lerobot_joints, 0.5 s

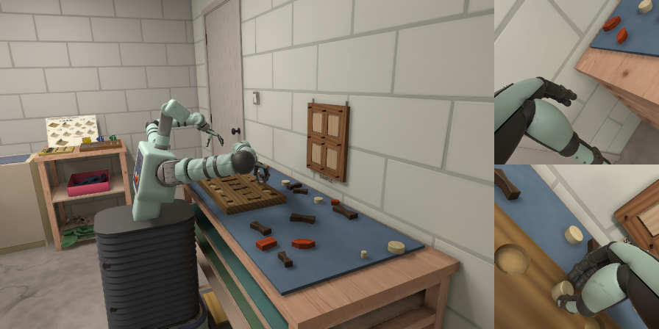R joints 103 71 -75 123 90 -92 108, 542 -154 70, 4 -1 -100, 100 0 4, 20, tips 13 22 105, 18 56 105, 4 53 105. L joints 96 116 -74 103 131 -67 13, 498 459 145, -1 -1 -100, -97 25 0, 81, tips 13 10 103, 18 -89 104, 3 -90 105. Torso joints 141. Base. Camera -101 -1505 568, 37 89 -27, 92 -40 -3
{"right_j1.pos": 102.7, "right_j2.pos": 70.8, "right_j3.pos": -75.0, "right_j4.pos": 122.7, "right_j5.pos": 89.7, "right_j6.pos": -92.4, "right_j7.pos": 107.6, "right_grip.pos": 25, "right_thumb_x.pos": 13.0, "right_thumb_y.pos": 21.8, "right_thumb_z.pos": 104.8, "right_index_x.pos": 18.0, "right_index_y.pos": 56.2, "right_index_z.pos": 105.2, "right_middle_x.pos": 3.8, "right_middle_y.pos": 53.4, "right_middle_z.pos": 105.0, "left_j1.pos": 95.6, "left_j2.pos": 115.9, "left_j3.pos": -73.8, "left_j4.pos": 102.6, "left_j5.pos": 131.3, "left_j6.pos": -67.2, "left_j7.pos": 13.2, "left_grip.pos": 100, "left_thumb_x.pos": 12.7, "left_thumb_y.pos": 10.4, "left_thumb_z.pos": 103.3, "left_index_x.pos": 17.8, "left_index_y.pos": -89.1, "left_index_z.pos": 104.3, "left_middle_x.pos": 3.4, "left_middle_y.pos": -89.5, "left_middle_z.pos": 105.2, "t1.pos": 141.2, "forward.pos": 0.0, "left.pos": 0.0, "turn_left.pos": 0.0}

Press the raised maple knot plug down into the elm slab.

{"right_j1.pos": 103.6, "right_j2.pos": 69.2, "right_j3.pos": -74.1, "right_j4.pos": 117.1, "right_j5.pos": 93.0, "right_j6.pos": -91.6, "right_j7.pos": 102.8, "right_grip.pos": 28, "right_thumb_x.pos": 13.0, "right_thumb_y.pos": 21.8, "right_thumb_z.pos": 103.8, "right_index_x.pos": 18.0, "right_index_y.pos": 57.2, "right_index_z.pos": 105.2, "right_middle_x.pos": 3.7, "right_middle_y.pos": 56.9, "right_middle_z.pos": 105.0, "left_j1.pos": 95.7, "left_j2.pos": 116.0, "left_j3.pos": -73.8, "left_j4.pos": 102.7, "left_j5.pos": 131.3, "left_j6.pos": -67.2, "left_j7.pos": 13.2, "left_grip.pos": 100, "left_thumb_x.pos": 12.7, "left_thumb_y.pos": 10.4, "left_thumb_z.pos": 103.3, "left_index_x.pos": 17.8, "left_index_y.pos": -89.1, "left_index_z.pos": 104.3, "left_middle_x.pos": 3.4, "left_middle_y.pos": -89.5, "left_middle_z.pos": 105.2, "t1.pos": 141.3, "forward.pos": 0.0, "left.pos": 0.0, "turn_left.pos": 0.0}
